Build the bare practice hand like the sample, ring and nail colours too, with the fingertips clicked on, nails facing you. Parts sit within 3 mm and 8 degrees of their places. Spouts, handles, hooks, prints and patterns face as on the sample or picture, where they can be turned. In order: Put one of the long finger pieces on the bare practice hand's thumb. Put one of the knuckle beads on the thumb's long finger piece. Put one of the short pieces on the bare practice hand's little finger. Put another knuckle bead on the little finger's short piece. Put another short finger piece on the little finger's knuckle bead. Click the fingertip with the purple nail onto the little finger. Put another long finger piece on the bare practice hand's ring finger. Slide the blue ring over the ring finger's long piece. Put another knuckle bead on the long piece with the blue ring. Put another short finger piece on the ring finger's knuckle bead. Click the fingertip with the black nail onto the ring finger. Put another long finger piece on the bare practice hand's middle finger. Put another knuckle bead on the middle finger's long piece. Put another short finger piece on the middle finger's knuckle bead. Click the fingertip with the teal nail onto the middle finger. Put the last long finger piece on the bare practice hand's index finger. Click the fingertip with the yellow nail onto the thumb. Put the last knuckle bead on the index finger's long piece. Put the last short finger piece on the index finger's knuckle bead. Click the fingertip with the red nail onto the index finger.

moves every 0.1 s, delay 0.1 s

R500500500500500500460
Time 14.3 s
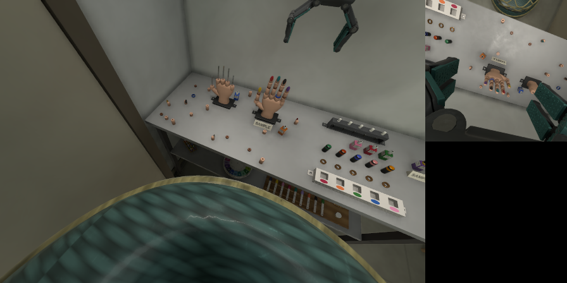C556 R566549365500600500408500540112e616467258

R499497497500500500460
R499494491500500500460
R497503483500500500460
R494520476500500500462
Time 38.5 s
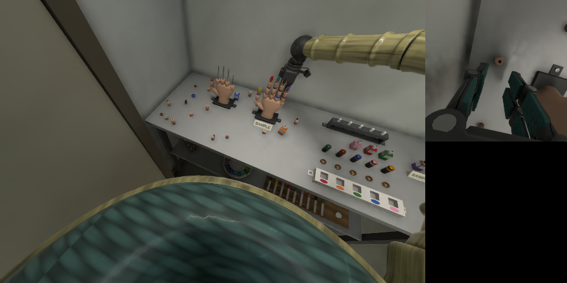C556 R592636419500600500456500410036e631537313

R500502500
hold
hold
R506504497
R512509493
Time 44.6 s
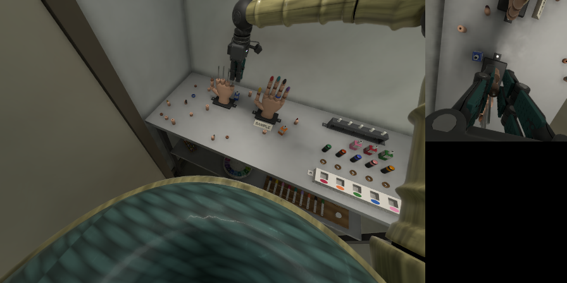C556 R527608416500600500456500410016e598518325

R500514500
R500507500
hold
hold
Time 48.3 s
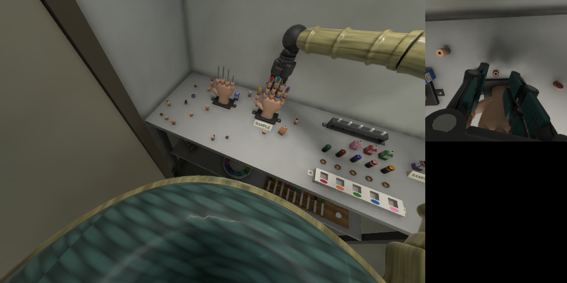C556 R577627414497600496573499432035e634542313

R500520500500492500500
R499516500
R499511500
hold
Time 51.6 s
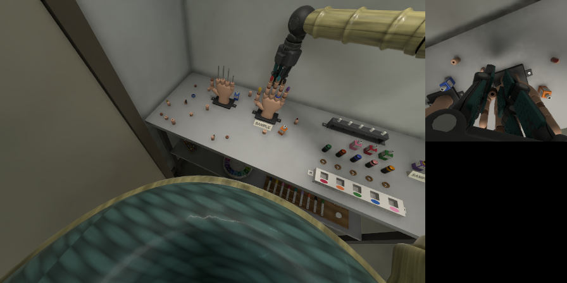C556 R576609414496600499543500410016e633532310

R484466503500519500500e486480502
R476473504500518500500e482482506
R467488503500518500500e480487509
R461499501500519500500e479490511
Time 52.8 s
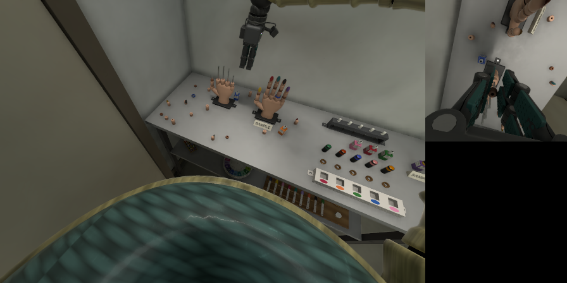C556 R534590415496600502460500408016e606513318

R490520500
R497517500
R499509500
hold
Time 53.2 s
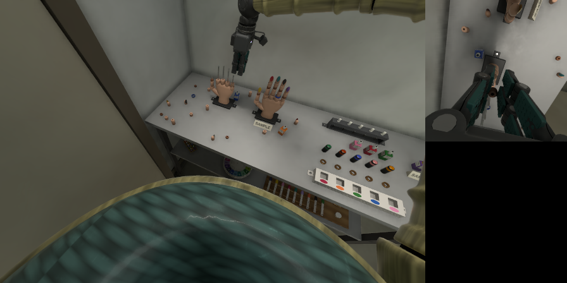C556 R528598415496600502456500410016e602515321

R500500500
hold
hold
R500502500
R501504500
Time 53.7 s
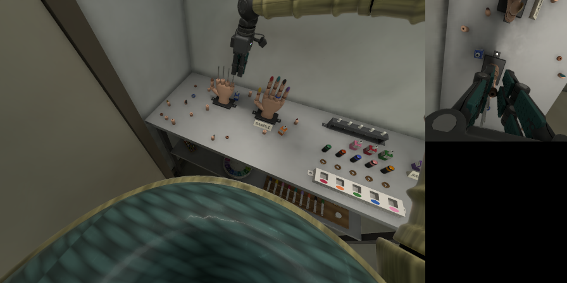C556 R528599415496600502456500410016e602515321

R501505501
R500505501
R499505500
R500505499
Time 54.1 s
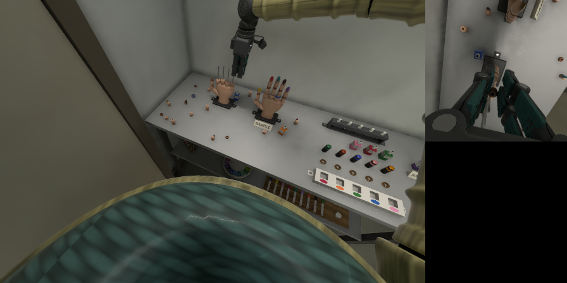C556 R529601416496600502456500410016e602516322

R500504499
hold
hold
hold
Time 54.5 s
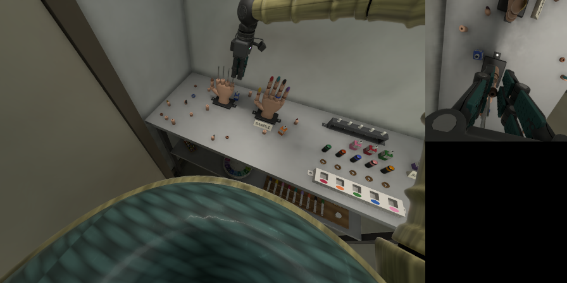C556 R529603415496600502456500410016e602516322

R500505500
R500510500e503507502
R500516500e503510503
R500517500e502509503
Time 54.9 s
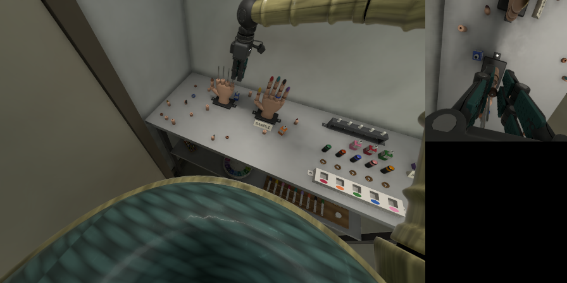C556 R529606415496600502456500410016e603518323

R499514500
R499509500501501500500
R500505500
hold
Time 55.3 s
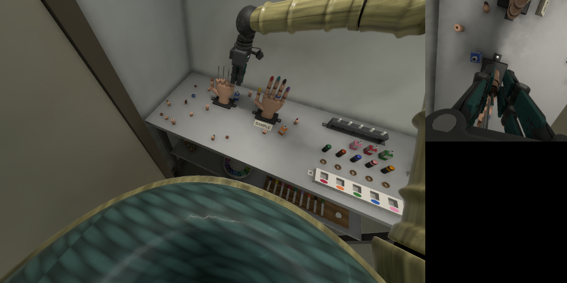C556 R529611415496600502455500411016e603520324

hold
hold
R500499500500500500514
hold
hold
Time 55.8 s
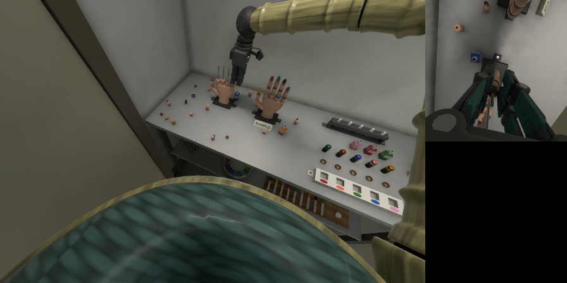C556 R529611416496600503455500411020e603520324

hold
R500495500
R500487500
R500476499
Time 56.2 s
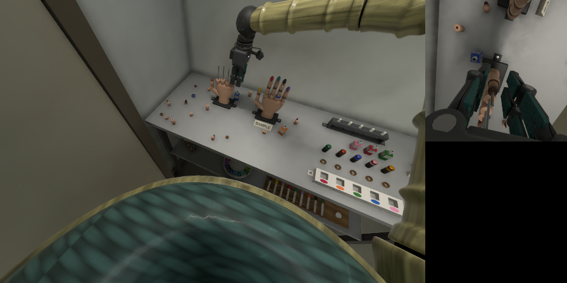C556 R529610416496600503455500411031e603520324

R499467499e500488494
R500464497500499500500
R504468491499497500500
R507479483500493500500
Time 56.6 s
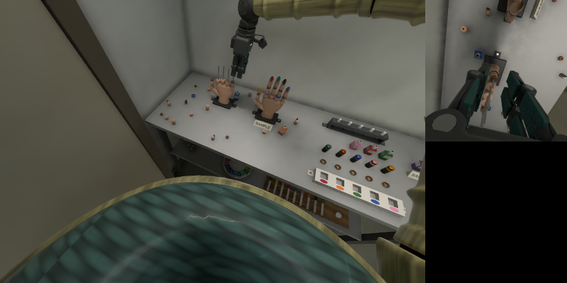C556 R529598415496600503456500410031e603515321

R510495474500487499500
R511507470500482499506e525501486
R510514470500481499500e526506488
R510517471500481499500
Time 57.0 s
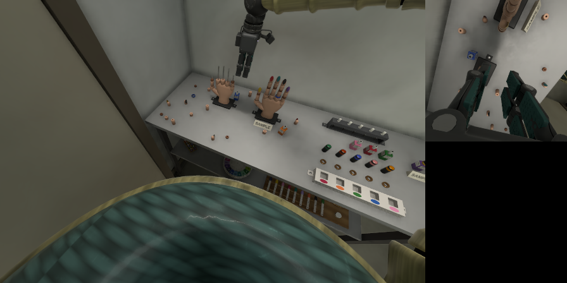C556 R533594405496600502473501404031e611511315

R509517472500481499500
R508517471500481499500
R509517471499480500500e522510490
R510517472499480500500e522512490
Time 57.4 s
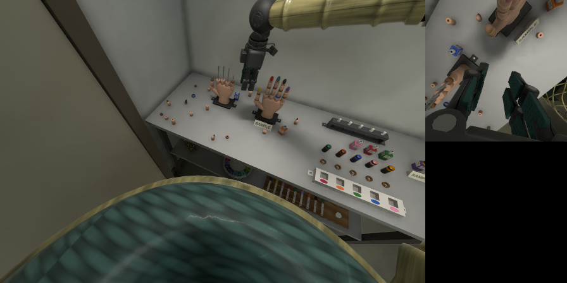C556 R537601393497600502501502400037e621513309

R510518473500481499500e521511490
R510518472500481499500
R511517472500481499500
R513517473499481499500
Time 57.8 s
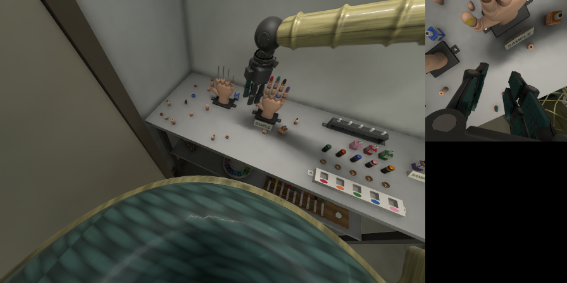C556 R541609380498600502531502405036e630518305

R514517474499481499500
R515519476499481499500e521514488
R516521477500481500500e521517488
R516522479500481500500e519516489
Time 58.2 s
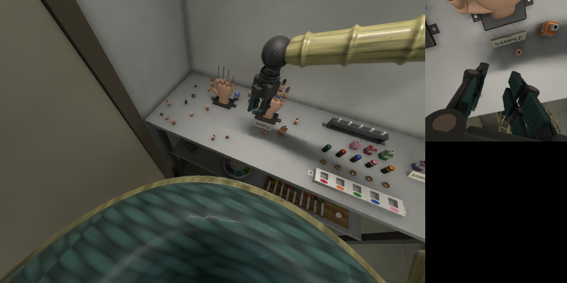C556 R548617369499600501557501418036e639522299

R516523481499481499500e517515490
R515526484499481499500e514516493
R514528488500481499500e512517495
R511526492500485500500e508516498
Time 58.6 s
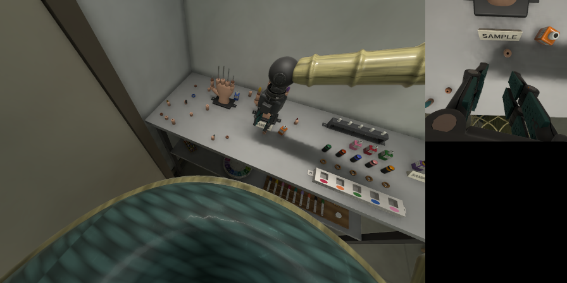C556 R555628361500600500578500438037e647529295

R506522495500492500500e505513500
R502514498
hold
R500501500
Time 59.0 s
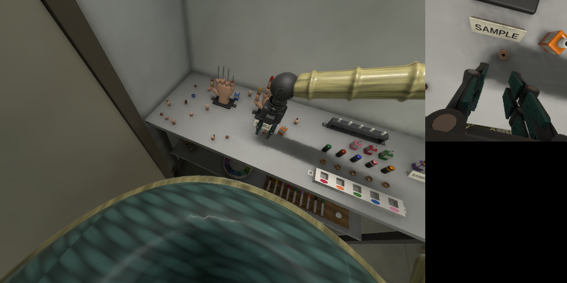C556 R558637358500600500586500450037e649534295

hold
hold
R502504504
R505510508
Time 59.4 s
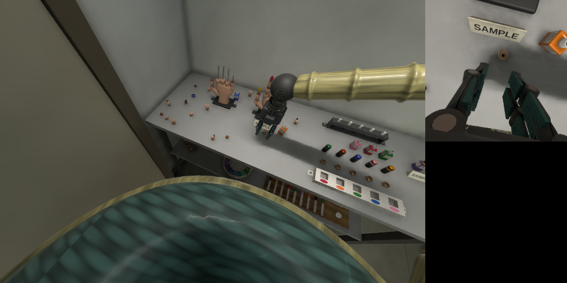C556 R558638359500600500586500449037e649534295

R508515511
R508517512e499512506
R505516508e500512505
R502513504e500509504
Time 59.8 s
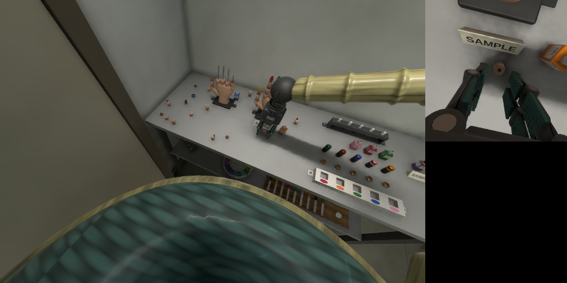C556 R561644363500600500586500449037e649538297

R500506501500500500500
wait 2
R500500500
R500500500500500500464
hold
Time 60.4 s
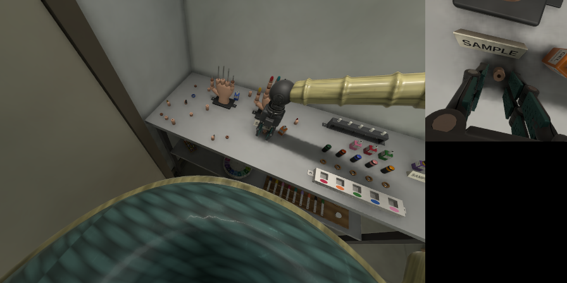C556 R562647364500600500586500449037e649540298

hold
hold
hold
hold
R500498500
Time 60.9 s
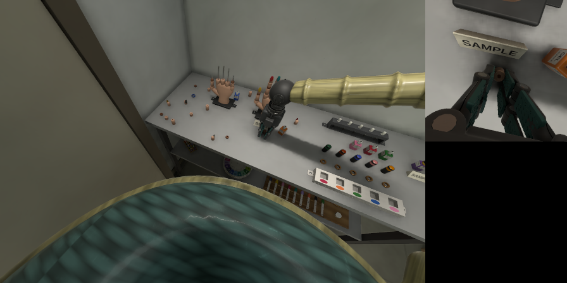C556 R562647364500600500586500449017e649540298

R500492500
R498484500500501500500
R491476500500505500500e496487499
R483472501500510499500e492485503
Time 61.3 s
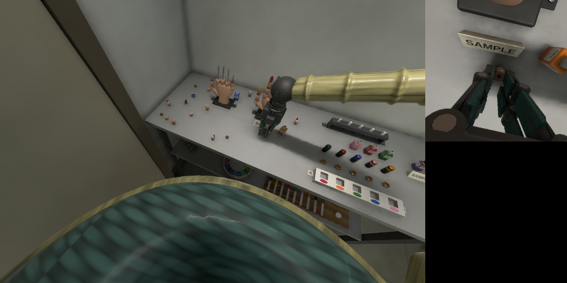C556 R561642364500600500585500448017e649538297

R477473502500514499500
R475475505500517500500
R474476509500518500500
R474477513500518500500e479485514
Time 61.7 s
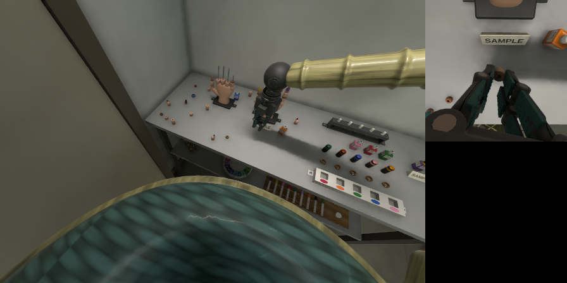C556 R551630365500600500572500430017e643530300

R475478516500518500500e480488514
R477479519500518500500
R480478521500518500500
R482478522500518500500
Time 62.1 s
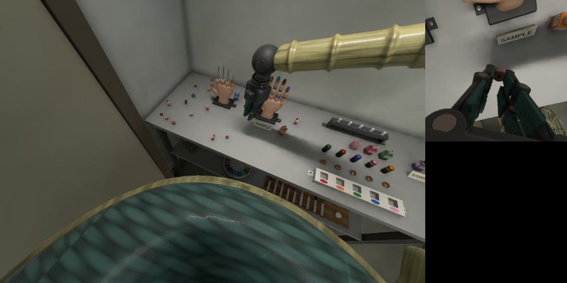C556 R541621372500600500550500414017e633524306

R484478524500518500500e480490511
R485478525501518500500
R486478526501518500500
R486478526500518500500
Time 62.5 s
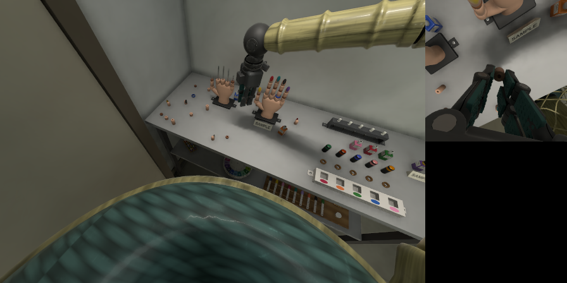C556 R534611383500600500525500403017e624519310

R487479526500518500500e479492510
R488479527501518500500e479493509
R488480528501518500500e477492509
R488480528500519500500e475492510
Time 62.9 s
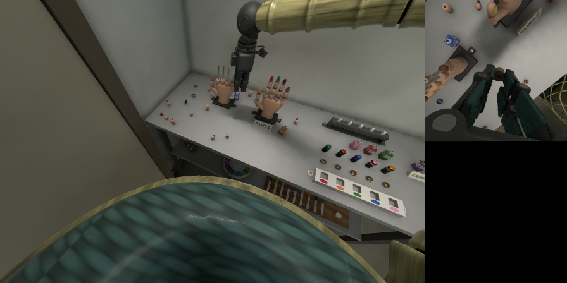C556 R528602395500600500497500400017e614514315

R488482529500519500500e475494511
R489484530501518500500e474496511
R489486531501518500500e473499512
R490490532501517500500e473502513
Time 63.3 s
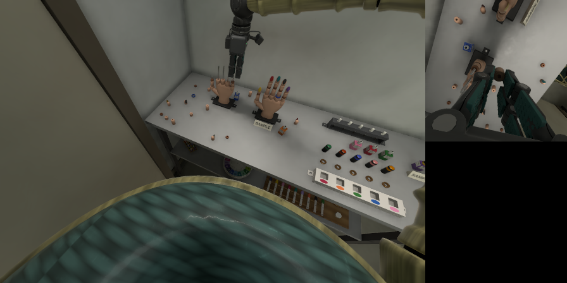C556 R523594408500600500469500405017e603512319

R493500530501511500500e477507514
R496509524500505500500e484511513
R498514513500502500500e492511509
R500514504e499507504
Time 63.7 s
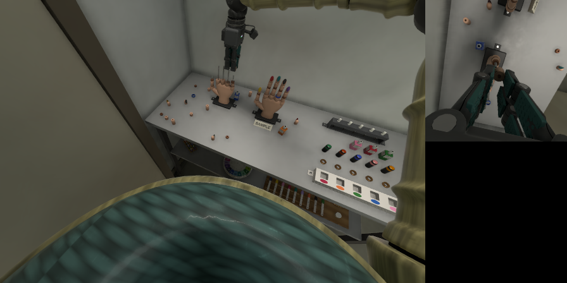C556 R520595419500600499456499410017e593515325

R500509500e501503501
Re501501500
hold
hold
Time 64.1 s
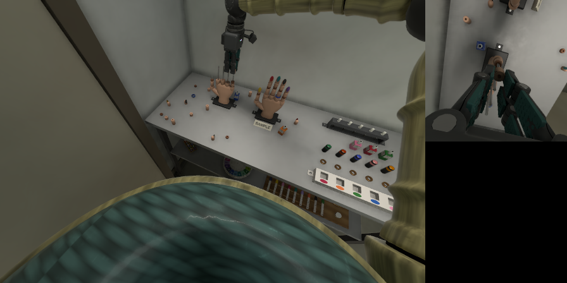C556 R520598420500600500456500410017e592517326

R500502499
R500505500
R500506500
R500506500
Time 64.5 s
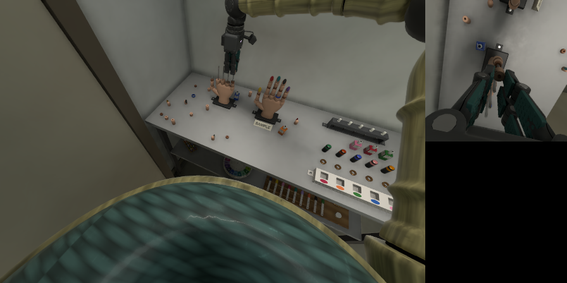C556 R520600420500600500456500410017e592517327

R500505500
R500505500
R500504500
hold
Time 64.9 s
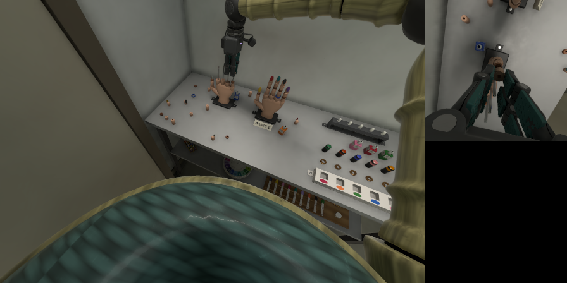C556 R521602420500600499456499410017e592518327

hold
hold
R500506500
R500513500
R500515500
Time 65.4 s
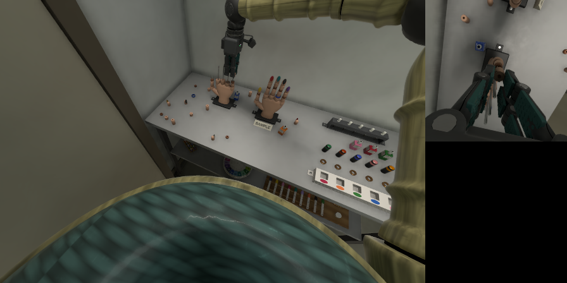C556 R521603420500600500456500410017e592519327

R500511500e502506502
R499505500e502505502
R499502500
hold
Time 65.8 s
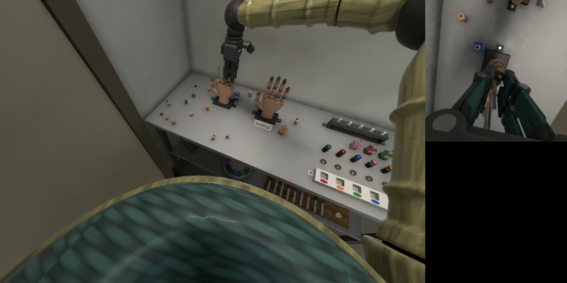C556 R521608420500600500456500410017e593521328

hold
R500500500500500500515
hold
hold
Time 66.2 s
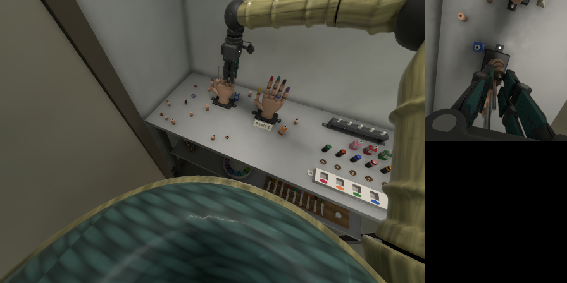C556 R521608420500600500456500410027e593521328

hold
R500498500
R500491500
R500482500
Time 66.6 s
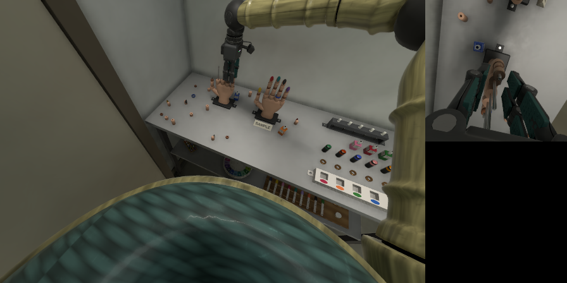C556 R521608420500600500456500410032e593521328

R499472499
R500466500e499487493
R503466502500496500500e500491495
R506471505500492500504e501495497
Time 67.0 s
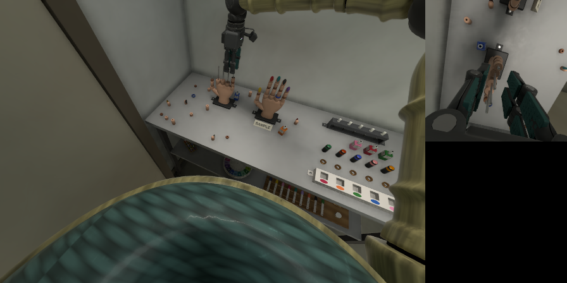C556 R521595420500600500456500410032e592516326

R511479509500487500500
R515487511499483500500
R519498512499482500500
R520506512499482501500
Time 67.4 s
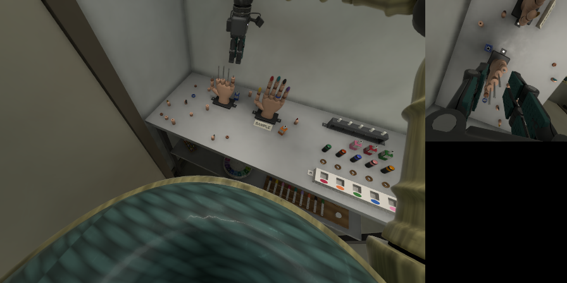C556 R526587424500600499476499403036e593516326

R519513508499481501500e511518505
R518516506499481500500e512518503
R516518503500481500500e512516502
R515519501500481501500
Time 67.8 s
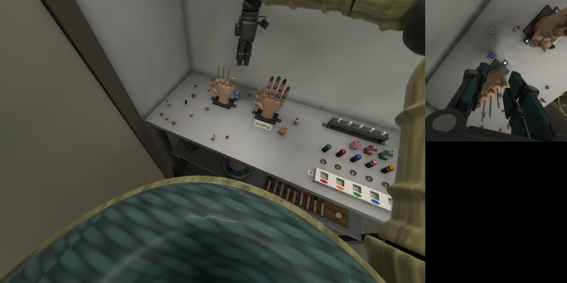C556 R533592427499600497501497400036e597523327

R514520499499482501500
R514521499499482501500
R513521498499481501500
R513521497500481501500e514516500
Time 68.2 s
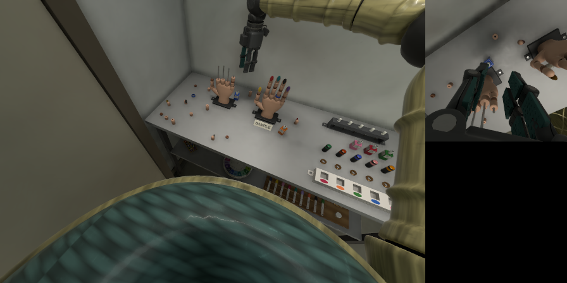C556 R540600427499600496529497404036e603529328

R513520497500481501500e514515499
R513521495499482501500e513516500
R512521495499482501500
R512521495499481501500
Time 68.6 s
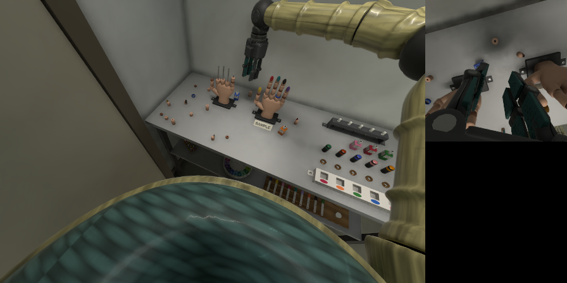C556 R546611425499600495558496419036e609536327

R513520494500481501500
R513520493500482501500
R514520493499482502500e515516496
R514519494499481502500e514516496
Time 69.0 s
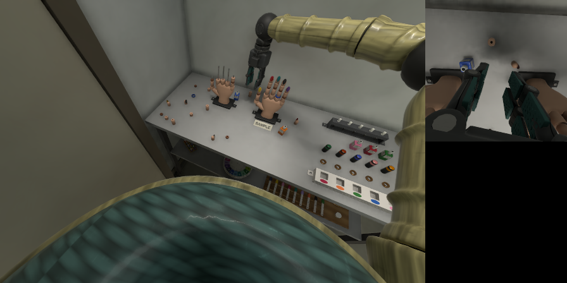C556 R552620423499600494579497438036e614541326

R515518494499481502500e514515495
R516517494500482502500e513513496
R517517496500482502500e512513496
R518517498500482501500e511514496
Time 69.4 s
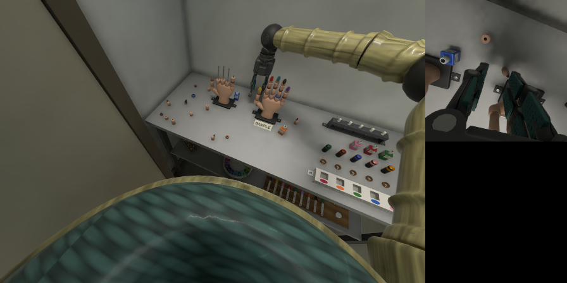C556 R559628420498600492593499463036e620548324

R513516500500488501500
R507514501500495500500
R502509500
R500502500
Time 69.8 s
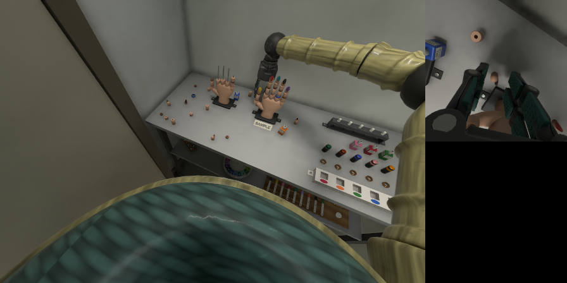C556 R564635420498600492597500477036e624553323

hold
R500499500
R499501500
R499507500500499500500
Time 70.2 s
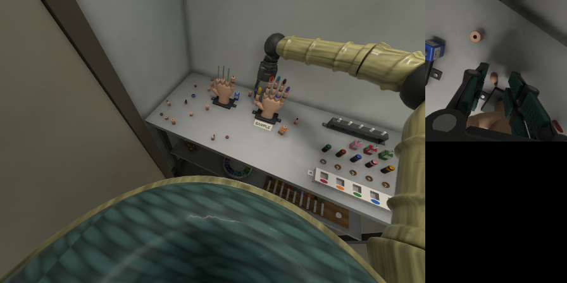C556 R564635420498600492597500477036e624553323

R499514499500498500500
R500520499500498500500
R499523499500498500500e500513502
R499520499e500513502
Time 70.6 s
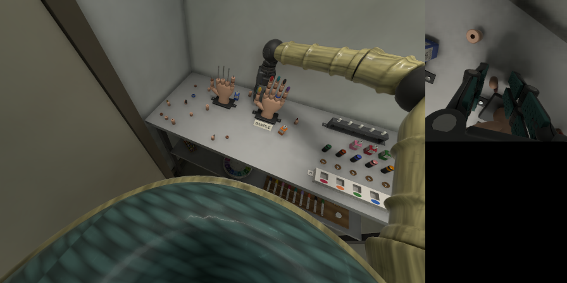C556 R564642420498600492598500479036e623555324

R500515500500499500500
R500507500
hold
hold
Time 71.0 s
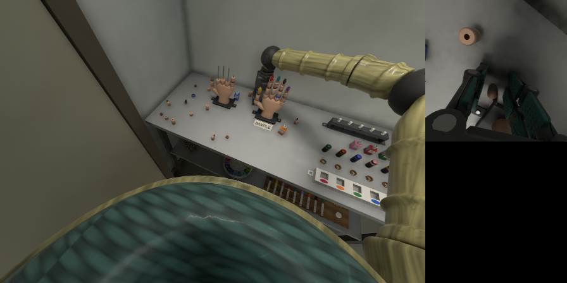C556 R564647420498600491598500481036e623559325

hold
R500499500500500500464
hold
hold
hold
